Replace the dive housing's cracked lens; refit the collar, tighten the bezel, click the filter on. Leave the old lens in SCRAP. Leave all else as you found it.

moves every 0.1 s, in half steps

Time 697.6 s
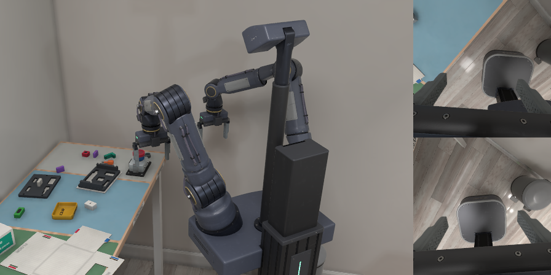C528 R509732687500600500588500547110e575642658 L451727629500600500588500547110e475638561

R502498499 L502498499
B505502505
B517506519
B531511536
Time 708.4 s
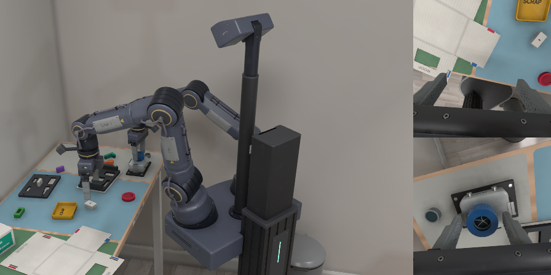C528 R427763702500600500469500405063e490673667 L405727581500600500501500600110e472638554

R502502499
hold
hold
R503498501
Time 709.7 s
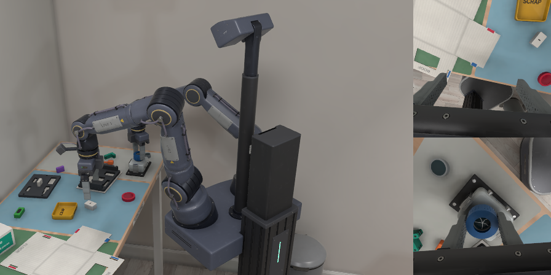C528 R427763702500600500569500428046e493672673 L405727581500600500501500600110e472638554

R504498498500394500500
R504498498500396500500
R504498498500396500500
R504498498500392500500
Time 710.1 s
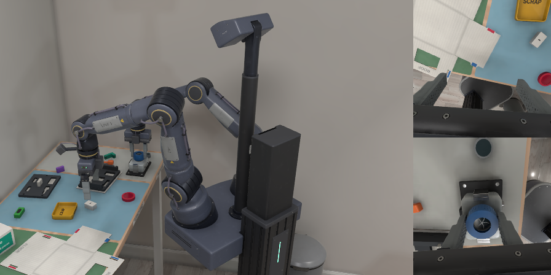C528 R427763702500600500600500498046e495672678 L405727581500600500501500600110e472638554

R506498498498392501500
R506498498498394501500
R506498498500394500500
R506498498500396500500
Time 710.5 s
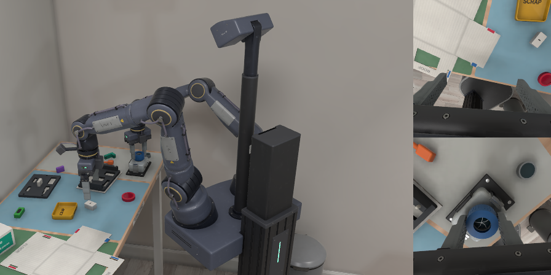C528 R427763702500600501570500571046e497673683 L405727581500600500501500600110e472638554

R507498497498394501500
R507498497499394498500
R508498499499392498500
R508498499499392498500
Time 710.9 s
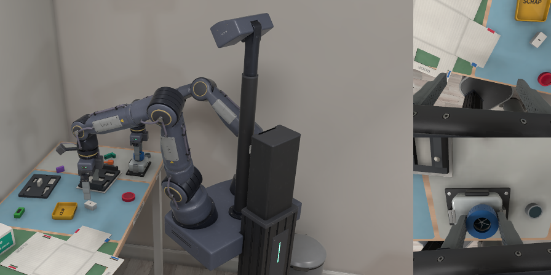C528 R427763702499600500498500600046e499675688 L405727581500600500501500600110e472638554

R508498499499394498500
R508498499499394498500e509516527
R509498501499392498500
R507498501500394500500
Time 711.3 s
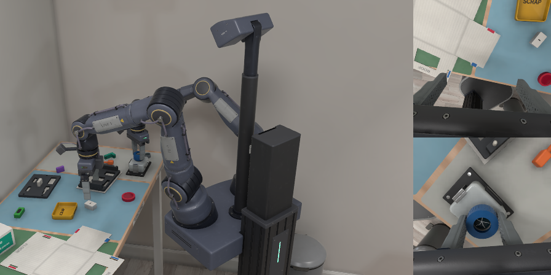C528 R427763702499600500427500568046e501677693 L405727581500600500501500600110e472637554

R507498501502392499500
R507498501502394499500
R507498501502394499500
R505498502500394500500
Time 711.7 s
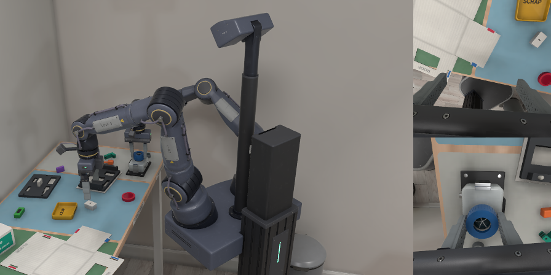C528 R427763702500600500400500495046e502680696 L405727581500600500501500600110e472637554

R505498502500392500500
R505498502500394500500
R505498502502400499500
R505498502500414500500
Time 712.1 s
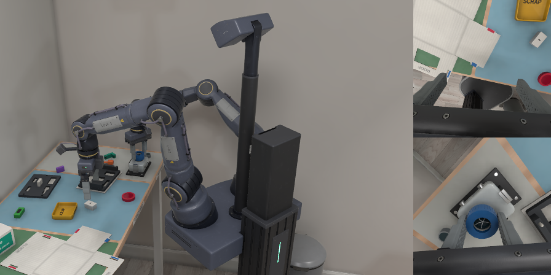C528 R427763702500600500432500426046e503683699 L405727581500600500501500600110e472637554

R503498503500438500511
R503498501500464500500
R503498501500482500500
hold
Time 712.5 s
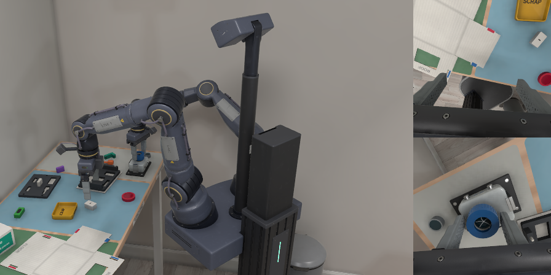C528 R427763702500600500452500412057e503684700 L405727581500600500501500600110e472637554

R504498498500498500500
hold
hold
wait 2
R502500499500528500500
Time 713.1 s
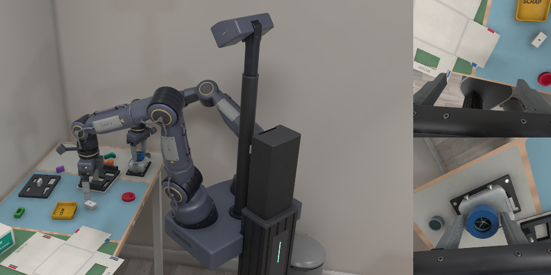C528 R427763702500600500453500412057e503684700 L405727581500600500501500600110e472637554

R502500499500556500500
R503498501500580500500e499494494
R503498501501596502500
R502498499500606500500
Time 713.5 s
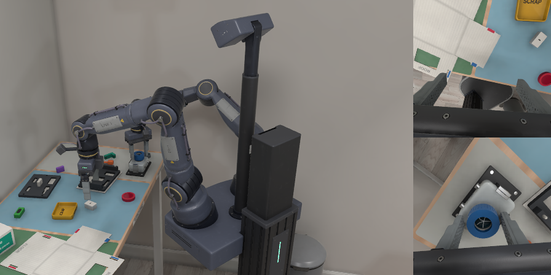C528 R427763702500600500413500451057e503682699 L405727581500600500501500600110e472638554

R502498499500606500500
R503498501500606500500
R504498498500606500500
R502498499500608500500
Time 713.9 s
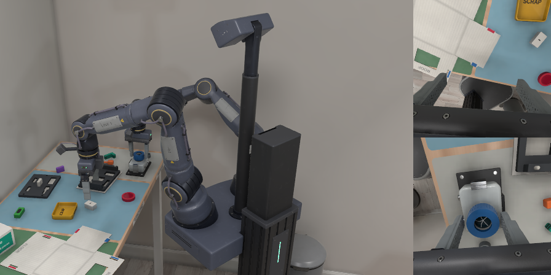C528 R427763702500600500404500529057e501679695 L405727581500600500501500600110e472638554

R502498499500606500500
R503498501500606500500
R504498500500606500500e493494488
R502498499500606500500
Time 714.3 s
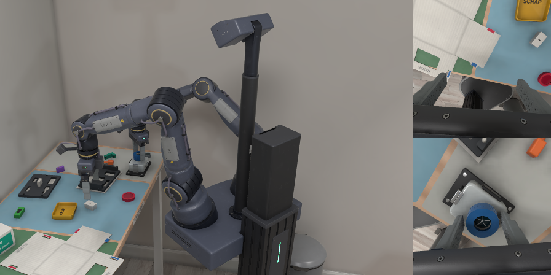C528 R427763702500600500454500589057e500677691 L405727581500600500501500600110e472638554

R502498499500606500500
R502498499500608500500
R503498501500608500500
R503498501500606500500
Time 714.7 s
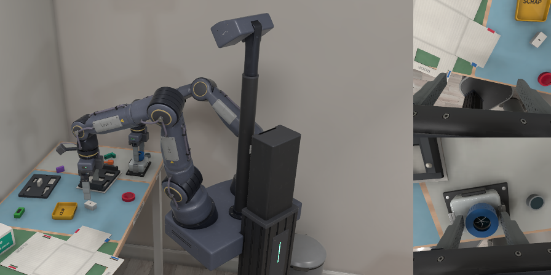C528 R427763702500600500533500595057e498675687 L405727581500600500501500600110e472638554

R504498500500606500500
R504498498501606502500
R502498499501604502500
R502498499500606500500
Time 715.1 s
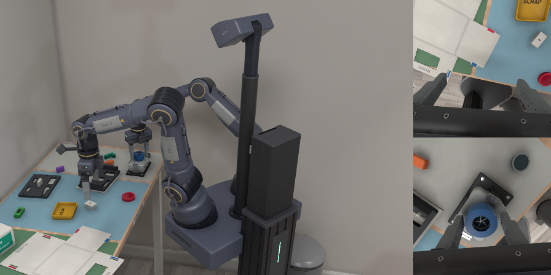C528 R427763702500600500590500543057e497672682 L405727581500600500501500600110e472638554

R502500499500606500500
R503498501500608500500
R504498498500606500500
R502498499500608500500
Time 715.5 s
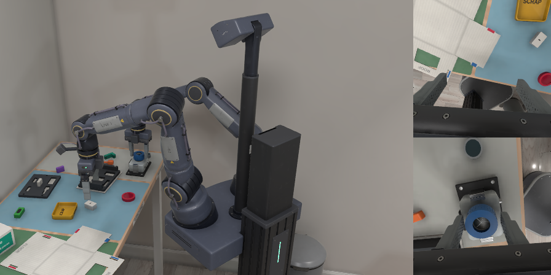C528 R427763702500600500593500464057e494672676 L405727581500600500501500600110e472638554

R502500499500604500500
R503500501501604502500
R504498500501606502500
R504498498500608500500
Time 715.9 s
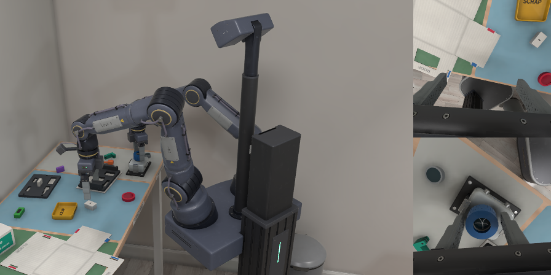C528 R427763702500600500540500408057e492672671 L405727581500600500501500600110e472638554

R502498499500604500500
R502498499500584500500
R503498501500560500478
R503498501501536502500
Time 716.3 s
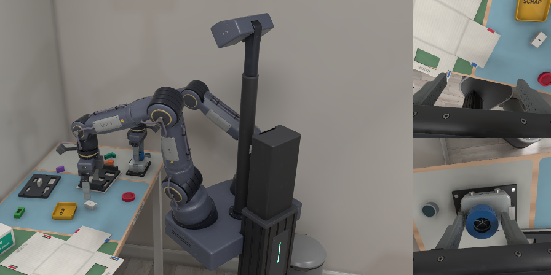C528 R427763702500600500477500403057e490673667 L405727581500600500501500600110e472638554

R502498499501518502500
R502498499500506500500
R503498501
hold
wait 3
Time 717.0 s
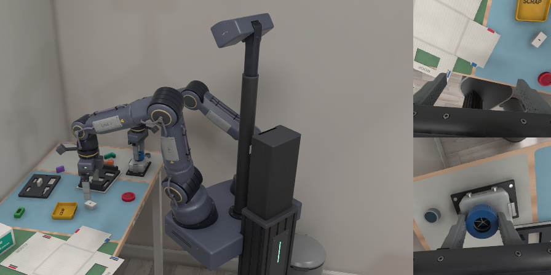C528 R427763702500600500469500405047e490673666 L405727581500600500501500600110e472638554

R503498501500472500500
R503498501500444500500
R503498501500418500500
R503498501500402500500
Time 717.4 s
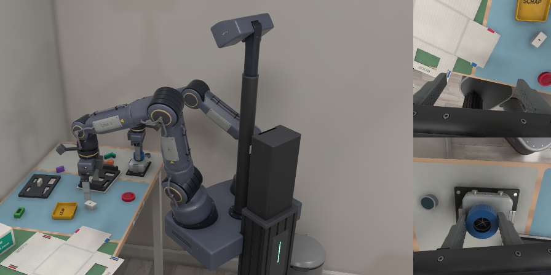C528 R427763702500600500506500400047e491672669 L405727581500600500501500600110e472638554

R502498499500396500500
R502498499500392500500
R504498498500392500500e513500531
R504498498500394500500
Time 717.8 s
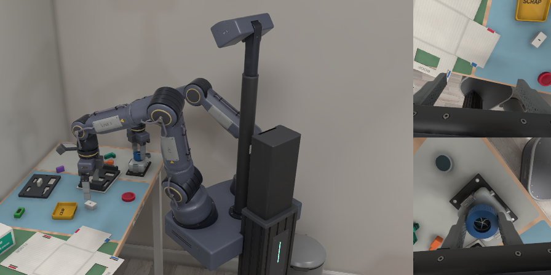C528 R427763702500600500576500435047e493672675 L405727581500600500501500600110e472638554

R504498498500394500500
R504498498500394500500
R506498498498394501500
R506498498498392501500
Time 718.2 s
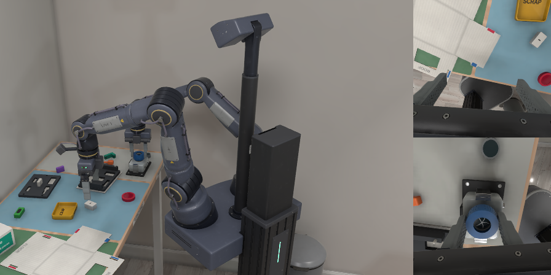C528 R427763702500600500600500509047e496672680 L405727581500600500501500600110e472638554

R506498498500394500500
R506498498500394500500
R506498498500396500500
R507498497499394498500
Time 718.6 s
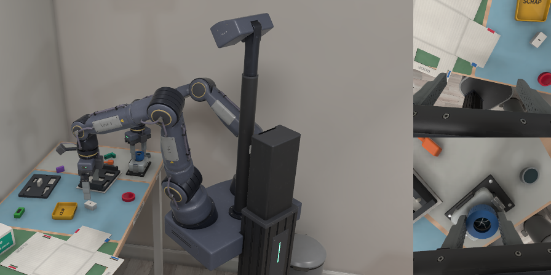C528 R427763702499600500563500578047e498674685 L405727581500600500501500600110e472638554

R507498497499394498500
R508498499499392498500
R508498499499392498500
R508498499499392498500
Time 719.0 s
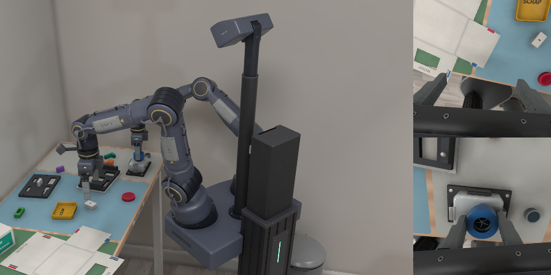C528 R427763702499600500487500599047e499676689 L405727581500600500501500600110e472638554

R508498499502394499500
R509498501502396499500
R507498501502394499500
R507498501502396499500
